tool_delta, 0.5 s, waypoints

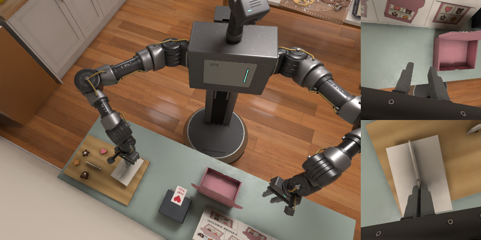R -333 1107 302, -16 96 -23, -85 -2 52, 3. L 296 998 121, -35 93 -10, -77 -22 60, 28. Base. Camera 1181, -6 90 43, 100 7 0

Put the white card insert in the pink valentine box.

R427395456514494442497 L500499500
